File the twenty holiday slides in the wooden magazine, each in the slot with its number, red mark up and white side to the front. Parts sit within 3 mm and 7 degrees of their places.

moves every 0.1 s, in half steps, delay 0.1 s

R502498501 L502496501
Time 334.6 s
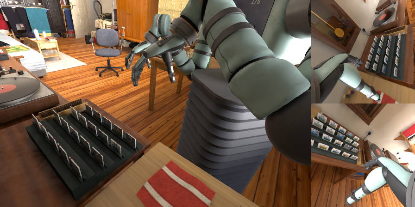C532 R486559423500600500404500474080t513490603i518589604m503590605e557567441 L504540344500600500596500526081t513510603i518411604m503410605e552528287

B500499502
B499497507
B498494514
B497491522
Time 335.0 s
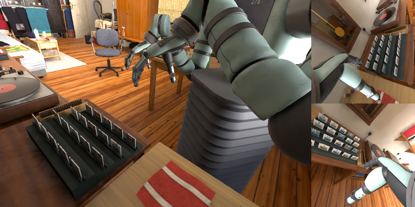C532 R486559422500600500404500472080t513490603i518589604m503590605e557567441 L505540343500600500596500528081t513510603i518411604m503410605e553528288

B497488529
B496485535
B496483542
B495480548
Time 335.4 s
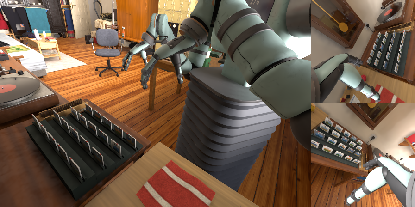C532 R484559418500600500407500463080t513490603i518589604m503590605e553567444 L510540341500600500593500537081t513510603i518411604m503410605e562528290

L501498503 B494478554
B494475559
B494473563
B493472568
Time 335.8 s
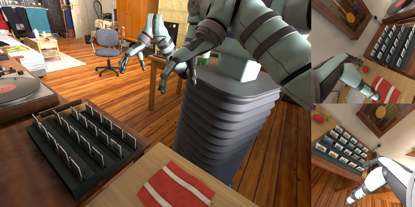C532 R481559409500600500415500448080t513490603i518589604m503590605e545567447 L521540339500600500585500552081t513510603i518411604m503410605e580528297

B493470572
B493468575
B493467577
B493467580
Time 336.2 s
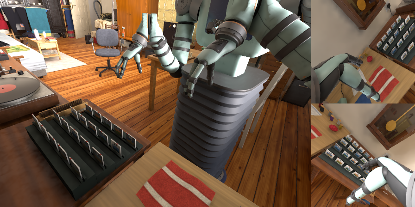C532 R480559397500600500431500428080t513490603i518589604m503590605e531567450 L536540339500600500569500572081t513510603i518411604m503410605e606528315

B493466581
B492466582
B492466582
B492466581
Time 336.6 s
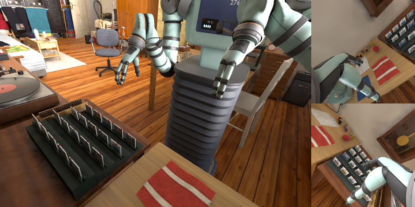C532 R481559386500600500449500414080t513490603i518589604m503590605e521567449 L549540342500600500551500586081t513510603i518411604m503410605e620528332

B493466580
B493467578
B493468576
B493470573
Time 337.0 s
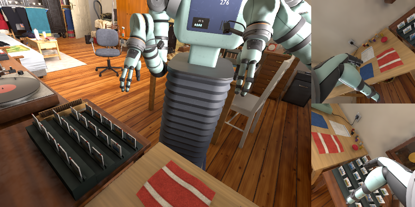C532 R486559375500600500471500404080t513490603i518589604m503590605e509567446 L562540349500600500529500596081t513510603i518411604m503410605e634528356

B493471569
B493473565
R501496503 B494475561
B495477556
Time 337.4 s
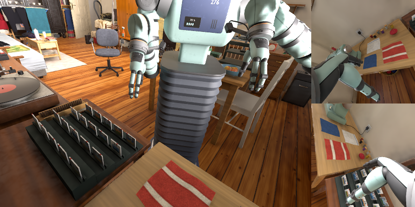C532 R492559367500600500492500400080t513490603i518589604m503590605e499567440 L572540357500600500508500600081t513510603i518411604m503410605e641528380

B495479550
B495481544
B496484537
B497487531
